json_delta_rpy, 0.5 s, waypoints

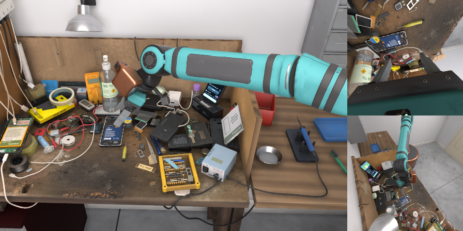R 521 871 127, -4 57 -82, -100 -5 1, 76. Camera -267 688 745, 79 2 -62, 3 -100 1

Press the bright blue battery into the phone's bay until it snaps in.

{"arm": {"position": {"x": -16.4, "y": -17.9, "z": 33.6}, "rotation": {"roll": -0.2, "pitch": 0.1, "yaw": 0.1}, "grip": 0.70}}
